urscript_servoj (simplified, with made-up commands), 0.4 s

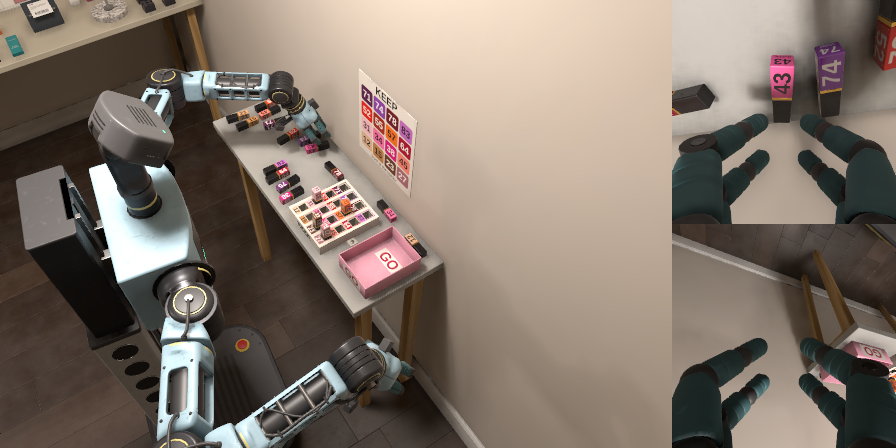R joints 88 114 -76 122 107 -74 -110, 373 -432 186, 41 22 -88, -48 88 0, 27, tips 19 -22 131, 19 21 131, -19 21 131, -19 -21 131. L joints 71 70 -77 96 73 -62 -66, 570 369 62, 45 -4 -89, 8 100 0, 26, tips 19 21 131, 19 -21 131, -19 -21 131, -19 21 131. Torso joints 585. Base. Camera 123 -836 1228, 23 58 -78, 91 -42 -4
right: servoj([1.5436, 1.9975, -1.3218, 2.1323, 1.8675, -1.2948, -1.9268])
right: rq_move(194)
right: set_thumb([0.019, -0.022, 0.131])
right: set_index([0.019, 0.021, 0.131])
right: set_middle([-0.019, 0.021, 0.131])
right: set_ring([-0.019, -0.021, 0.131])
left: servoj([1.2469, 1.2225, -1.3378, 1.6828, 1.2700, -1.0809, -1.1529])
left: rq_move(196)
left: set_thumb([0.019, 0.021, 0.131])
left: set_index([0.019, -0.021, 0.131])
left: set_middle([-0.019, -0.021, 0.131])
left: set_ring([-0.019, 0.021, 0.131])
set_torso([0.585])
set_base([0.000, 0.000, 0.0000])

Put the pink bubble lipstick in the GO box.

right: servoj([1.5434, 1.9966, -1.3218, 2.1319, 1.8673, -1.2948, -1.9265])
left: servoj([1.2051, 1.2047, -1.3565, 1.6716, 1.2283, -1.0233, -1.1284])
left: rq_move(195)
left: set_middle([-0.019, -0.020, 0.131])
